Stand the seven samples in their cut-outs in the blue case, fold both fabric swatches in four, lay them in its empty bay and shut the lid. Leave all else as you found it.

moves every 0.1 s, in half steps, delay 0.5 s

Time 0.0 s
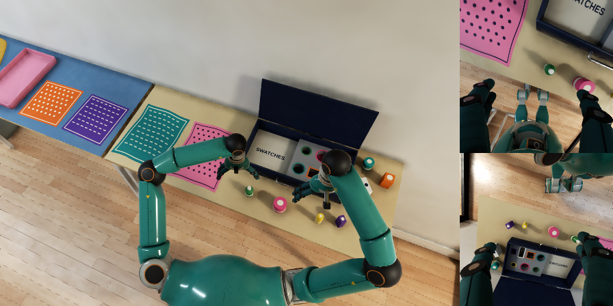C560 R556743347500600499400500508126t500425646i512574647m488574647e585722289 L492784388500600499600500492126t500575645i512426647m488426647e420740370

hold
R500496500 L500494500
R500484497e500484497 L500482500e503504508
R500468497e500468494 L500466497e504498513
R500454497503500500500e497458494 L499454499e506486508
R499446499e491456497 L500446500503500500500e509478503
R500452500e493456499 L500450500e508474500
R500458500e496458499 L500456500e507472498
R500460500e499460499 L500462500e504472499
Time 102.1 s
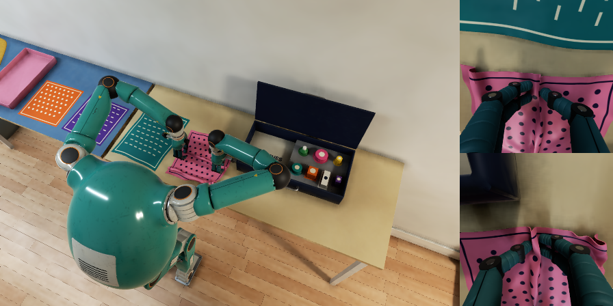C560 R471826420500600499460499408009t500486645i512511646m488512646e526753372 L428827439499600498540502592010t500514645i512487647m488487647e364745472

Rt500505500i500496500m500496500 Li500506500
R501506499t500506500i500495500m500495500 Lt500498499i500502499m500502499
Rt500502499i500495500m500494500 Lt500489496i500506497m500507497
R501508499499500501500t500504498i500497499m500497499 Lt500481491i500512493m500512493
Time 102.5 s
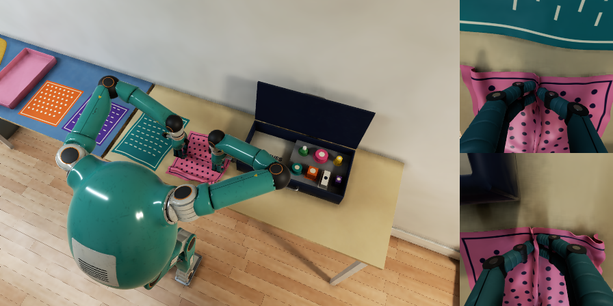C560 R471826420500600499460499408002t500489645i512508646m488508646e526753372 L428827439499600498540502592000t500509645i512491647m488493647e364745472

R501498499t500513494i500490496m500490496 L499496501t500477488i500516492m500517491
R501470499500500500500t500522489i500485492m500485492e499476496 L500470500
R501436499501500499500t500526486i500482490m500482490 L501436499503500500500e493454493
R501412493e498474490 L498412493e490440487
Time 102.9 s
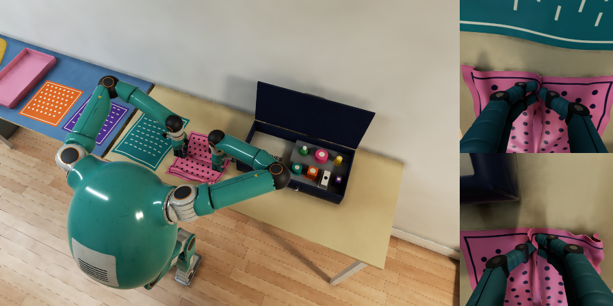C560 R471826420500600499460499408000t500491647i512506647m488506647e526753372 L428827439499600498540502592000t500512646i512494647m488496647e364745472

R501402487501498499500t500524487m500482491e497460475 L498400484503498500500e490438487
R504404484500490500500i500483491 L498404470500490500500e494442483
R505404483500484500500 L494406458500484500500
R507406479500480500500 L493406449500482500500
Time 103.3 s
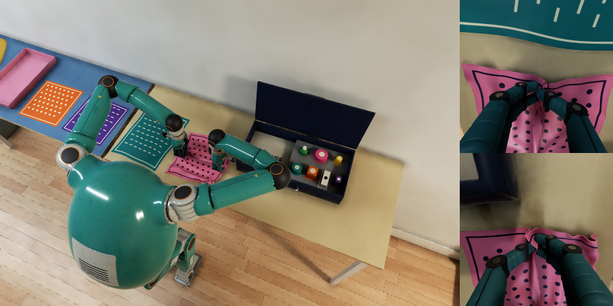C560 R472823420499600499460498408000t500491646i512505647m488505647e526751371 L428824439499600498540502592000t500508645i512496646m488496647e363744472

R508420477500482500500 L496420449499482501500
R507440487499484499500 L499440460499482501500
R507472501499486499500 L502472480499486501500
R507512518 L504512507
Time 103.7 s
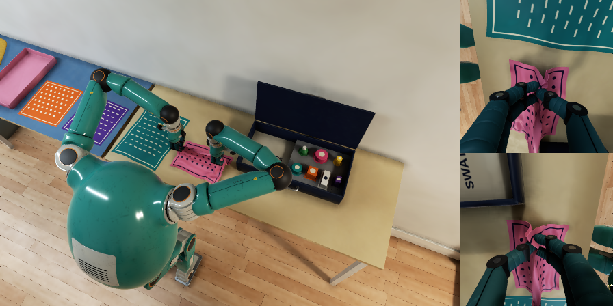C560 R472800417500600500465500406000t500492646i512505647m488505647e525739364 L427801435500600500535500594000t500508645i512496646m488496647e361727468

R509544537497498500500 L509544534
R512560559496500501500 L512560559496500501500
R517564575493500502500 L514564575493500502500
R517560583490500502500e489532572 L517560583490500502500
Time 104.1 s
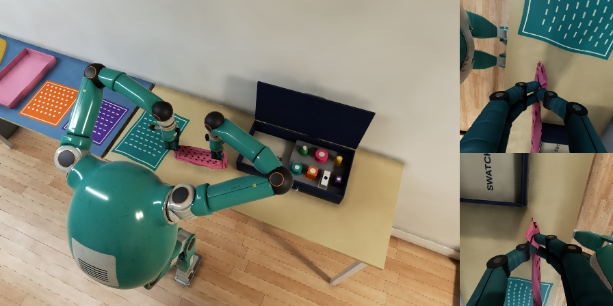C560 R473786413500600501476501403000t500492646i512504647m488505647e525736360 L427787426500600500524500597000t500508645i512496645m488496647e362720464

R517556586487502502500e482526577 L517556586487500502500
R517556586486502503500 L517556586484500502500
R517556583486500503500 L517558583483500503500e504554513
R517556575486500503500 L516558576485500505500e516550507
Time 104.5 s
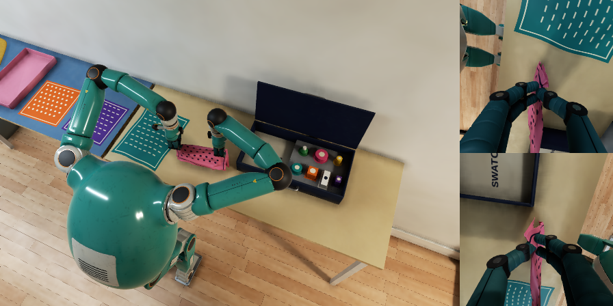C560 R476794423499600498480498402000t500492646i512504647m488505647e525742370 L429795434499600497521503598000t500508645i512496645m488496647e362728468

R514552566486500503500 L514552566486500503500
R512546556489500500500 L512546556489500500500
R511542546492500500500 L509542548492500500500
R509536539493500502500 L508536541493500502500
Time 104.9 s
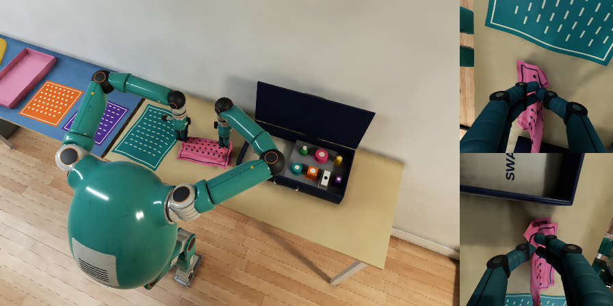C560 R479805439497599488479488403000t500492646i512504647m488505647e521747383 L432806450497599488521512597000t500508645i512496645m488496647e361738471

R506530531494500500500t500521488i500484492m500484492 L506530531496500501500t500481490i500512494m500514492
R503520517t500509494i500496496m500495496 L503520517t500492495i500502497m500504496
Rt500492498i500511499m500510499 L501508504500500500500t500508499i500488500m500489499
R500502500t500484500i500518500m500517500 Lt500516500i500482501m500482500
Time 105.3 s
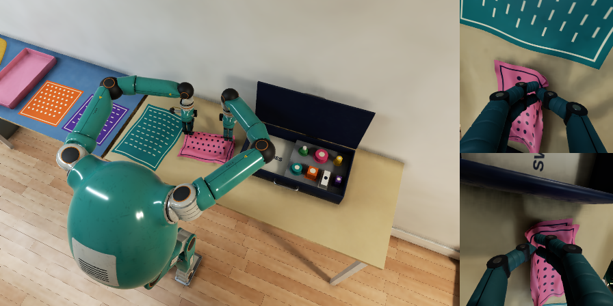C560 R482817455494597476480476405000t500492646i512504647m488505647e512756401 L436819465494597476520525595000t500508645i512496645m488496647e366751472

Rt500482500i500519500m500519500 Lt500518502i500481502m500481501
Rt500487501i500513501m500513501 Lt500512501i500488501m500487501
R500492500504502499500t500497500i500504500m500504500 L500492500504502499500t500505501m500495501
R500472497514510497500t500492500i500508500m500508500 L500472497515510495500t500508500i500492500m500492500
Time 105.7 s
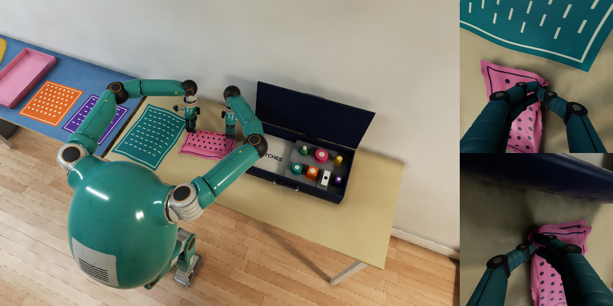C560 R483823460494596473480472406000t500492646i512505647m488505647e509758405 L437824471493596473520528594000t500508645i512496645m488495646e368754471

R499454496525516494500 L500454494524514492500
R497448492530518492500i500507500m500507500 L498448490528516491500
R497454486525518494500 L497454492527520492500
R494468480518520495500 L503468497518522495500
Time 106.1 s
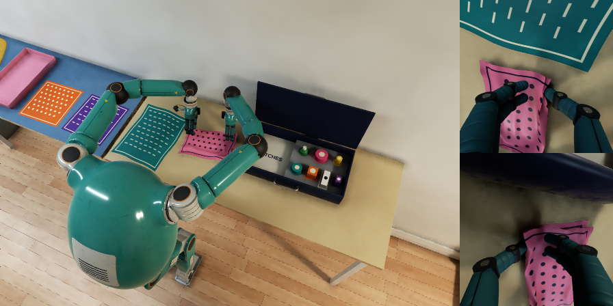C560 R483823460494596473480473406029t500476645i512522646m488522646e509759405 L437825471494596473520528594029t500524645i512478647m488478646e368755471

R490480476510526496500 L507482504508526497500
R484488471504530499500 L513488512504530499500
R480490469500534500500 L517490517501534499500
R478492471499536501500 L522492515500536500500
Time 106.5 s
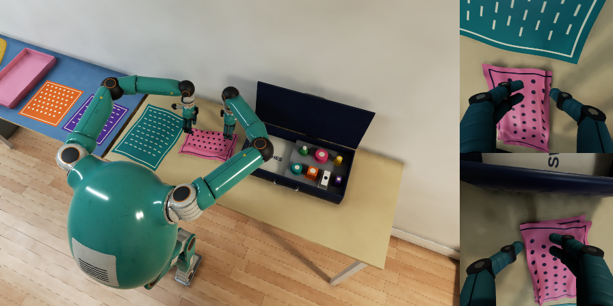C560 R483815460497599489470489405042t500469645i512529646m488529647e514753398 L437816470497599488530512595043t500531645i512471646m488471646e365746472

R477494472499536501500 L521494512500536500500
R475496474499534501500 L520494511500534500500
R474494475499534501500 L521496510500534500500
R474494475500536500500 L523496505500534500500
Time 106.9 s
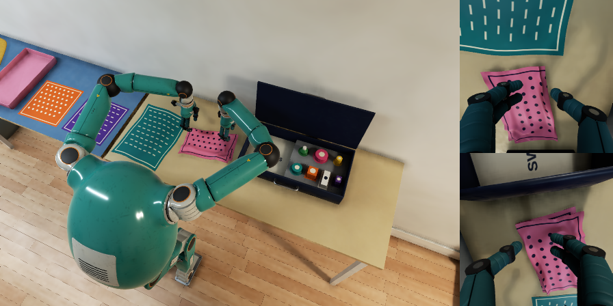C560 R481810455499600499452499412045t500468645i512530646m488530647e518749390 L438811471499600498548502588044t500531645i512470647m488470646e364742471

R473496476500536500500e499488499 L524494501500536500500
R473496479499534501500e499486499 L525494500501536499500
R471494484499534501500 L524494498501534499500
R471496484500536500500 L523496494500534500500
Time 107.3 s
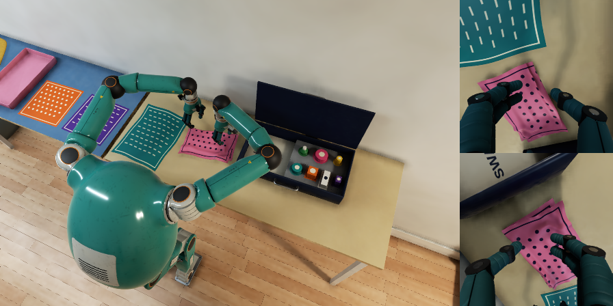C560 R476808449499600499431498428045t500468645i512530646m488530647e519748388 L443810474498600498570502571044t500531645i512470647m488470646e369744470

R470496485500536500500 L522498491500536500500
R473496488501534501500 L524496490500536500500
R473496491500534500500 L522494488500534500500
R474496492499536501500 L522494485500534500500
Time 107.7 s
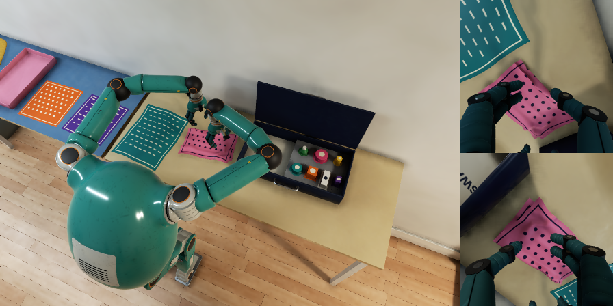C560 R470807444498600499414498449045t500468645i512530646m488530647e519746387 L448809474498600498586502550044t500531645i512470647m488470646e374745468

R476496493499536501500 L521496484501534499500
R476496496500536500500 L519496483501536499500
R476496496500534500500 L519496480500536500500
R477496498500534500500 L518496478500534500500
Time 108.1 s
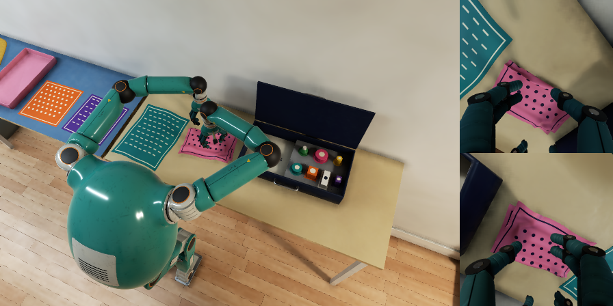C560 R464806440498600500404498474045t500468645i512530646m488530647e518745389 L453808473498600499597502525044t500531645i512470646m488470646e380745465

R482496499500530500500 L515498481500528500500
R490498502500516500500 L507498490500516500500
hold
hold
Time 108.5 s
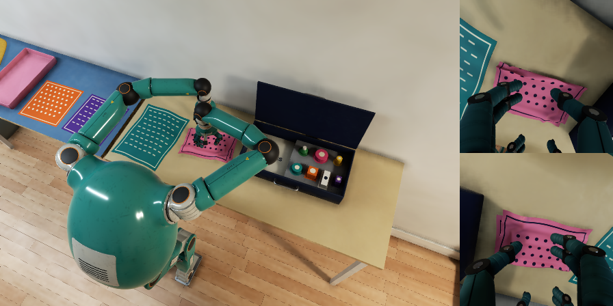C560 R458805439498600500400498501045t500468645i512530646m488530647e517744392 L457807469498600500600502499044t500531645i512470646m488470646e384746462

hold
R499524499501502501500 L500524500500502500500
R496548499e503518503 L500548500
R494562500500504500500e499524510 L499564499500504500500e501528504
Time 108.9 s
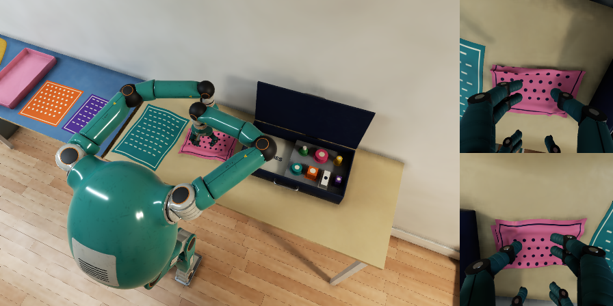C560 R455804439499600500402499521045t500468645i512530646m488530647e515744394 L460806466498600500598502479044t500531645i512470646m488470646e387746460

R494562500500504500500e499528510 L499564499
R497552500e499524507 L500552500500502500500
R499542499 L499544499
R500532500 L500532500
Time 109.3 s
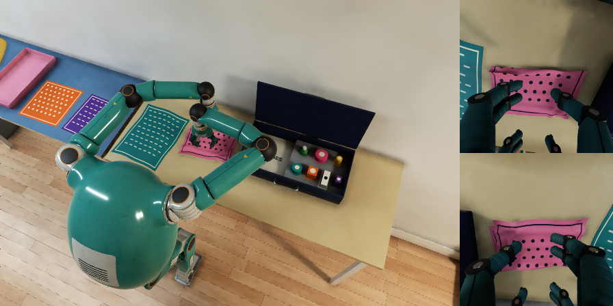C560 R454808439498600501402498522045t500468645i512530646m488530647e515744394 L460809466498600500597502478044t500531645i512470646m488470646e387747460

R500530500t500504500i500496500m500496500 L500530500t500496500i500504500m500504500
R500522500m500495500 L500522500t500495500i500505500m500505500
R500510500t500505500i500495500 L500512500t500495500
R500504500t500505500i500496500m500495500 Lt500495500i500505500m500505500
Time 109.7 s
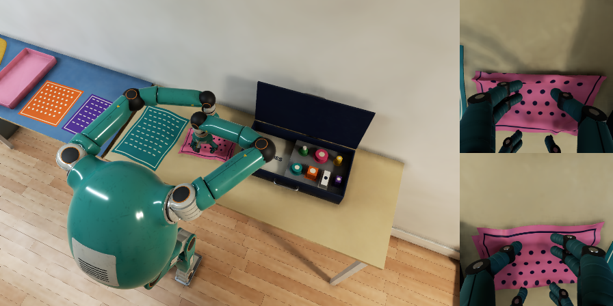C560 R453821439498600501403498524045t500468645i512530646m488530647e515751396 L460823465498600500597502476044t500531645i512470646m488470646e387754461

Ri500496500m500495500 Lt500495500i500505500m500505500
Rt500504500i500496500m500495500 Lt500495500i500505500
Rt500504500i500496500m500495500 Lt500495500i500505500m500505500
Rt500504500i500496500m500495500 Lt500495500i500505500m500505500
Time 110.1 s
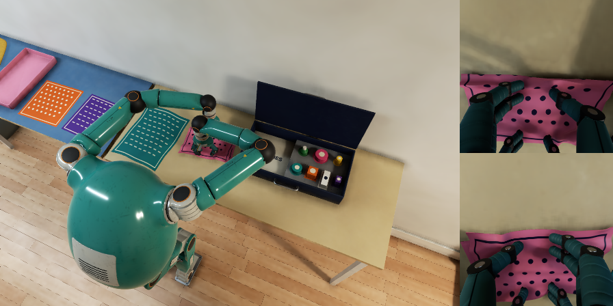C560 R453826439498600501403498524039t500471645i512527646m488527647e515753397 L460827465498600500597502476038t500528645i512473646m488473646e387756461

Rt500504500i500496500m500495500 Lt500496500i500505500
Rt500504500i500496500m500495500 Lt500496500i500505500m500505500
Rt500504500i500496500m500495500 Lt500496500i500505500m500505500
Rt500504500i500496500m500495500 Lt500496500i500505500
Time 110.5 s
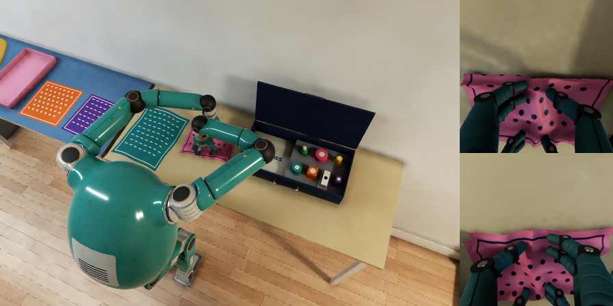C560 R453826439498600501403498524030t500476645i512523646m488522647e515754397 L460827465498600500597502476028t500523645i512478646m488478646e387757461

Rt500504501i500496501m500495500 Lt500496500i500505500m500505500
Rt500504501i500496501m500495500 Lt500496500i500505500m500505500
Rt500504500i500496500m500495500 Lt500496500i500505500
Rt500505500i500495500m500495500 Lt500496500i500505500m500505500
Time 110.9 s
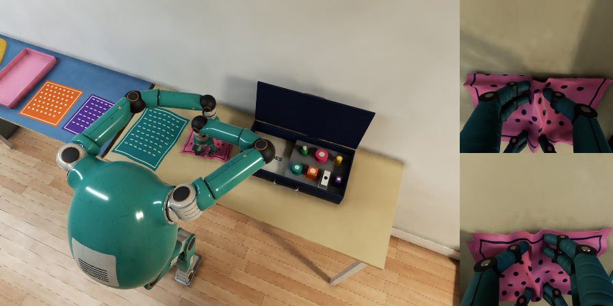C560 R453826439498600501403498524021t500480645i512520646m488517647e515754397 L460827465498600500597502476018t500519645i512483646m488483646e387757461

Rt500505500i500494500m500495500 Lt500496500i500505500m500505500
Rt500505500m500495500 Lt500496500i500505500m500505500
Rt500505500i500494500m500494500 Lt500495500i500506500m500506500
Rt500506500i500494500m500494500 Lt500495500i500506500m500506500
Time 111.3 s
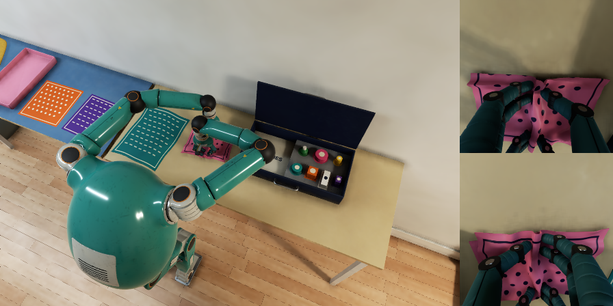C560 R453826439498600501403498524011t500485646i512515647m488511647e515754397 L460827465498600500597502476009t500515645i512488647m488488647e387757461

Ri500494500m500493499 Lt500499499i500507499m500507499
Rt500500499i500493499 Li500507499m500508499
Ri500492499 Lt500489496i500508496m500509496
Rt500504499i500496499 Lt500481492i500513493m500513493
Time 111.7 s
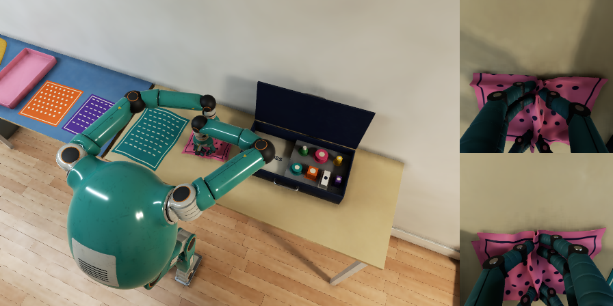C560 R453826439498600501403498524003t500489646i512511647m488507647e515754397 L460827465498600500597502476003t500512646i512492647m488491647e387757461

Rt500513495i500492496m500490495 Lt500474487i500517490m500517490
Rt500521491i500487493m500485492
Rt500524487i500483490m500481489 Lt500477488
R500492497 L500492500
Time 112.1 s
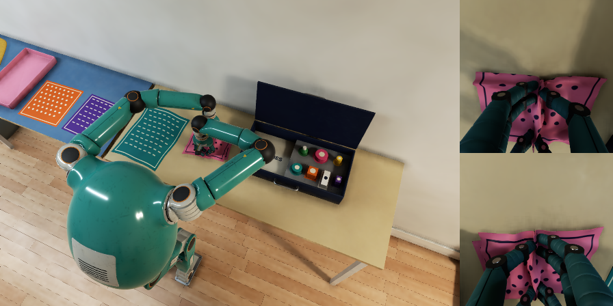C560 R453825439498600501403498523000t500490646i512507648m488504648e515753397 L460827465498600500597502476000t500513646i512496648m488495648e387756461

R500462494499502499500 L500462497501500499500
R501440490499498499500i500484492 L498440493500498497500
R503440483500492497500 L494440486500494497500
R505454480500484497500 L491452483499484499500
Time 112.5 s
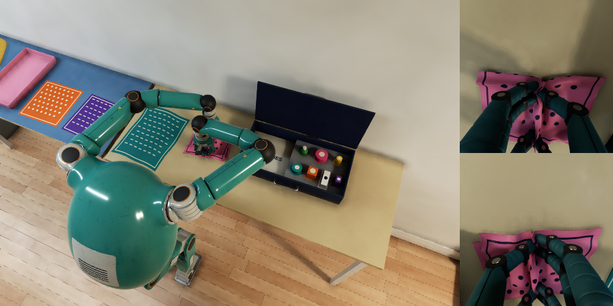C560 R453825439498600501403498524000t500492646i512505647m488503648e515754397 L460827465498600500597502476000t500510646i512496647m488496647e387756461

R512466479499474499500 L487464485500472500500
R515472478497466500500 L484472482500464500500
R517474477500462500500 L481474479500462500500
R517476477500462500500e514482471 L480474475499462501500
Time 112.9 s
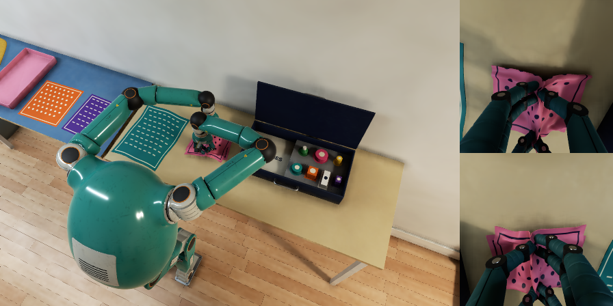C560 R454815437499600501402499521000t500492645i512505646m488503648e515748395 L460817463500600500597500478000t500510646i512496647m488496647e385751462

R516478474499462499500 L480478472499462501500
R516480474499462499500 L482480469500464500500
R516480474500462500500 L482480466500462500500
R515478476500464500500 L481476465500462500500
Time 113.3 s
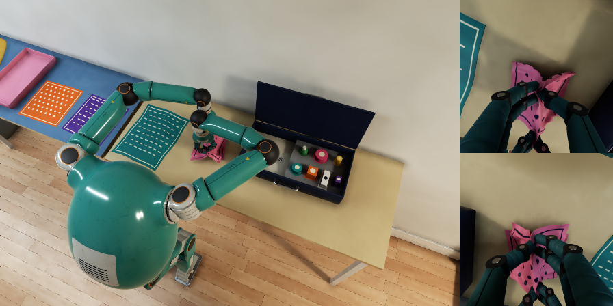C560 R457808432500600500400500498000t500492645i512505646m488503648e518745389 L456810459500600500600500502000t500510646i512497647m488496647e382745464

R515478476499464499500 L482478464499462501500
R515478478499462499500 L482480464499462501500
R514478480500462500500 L484480462500462500500
R512480481500462500500 L484478462500462500500
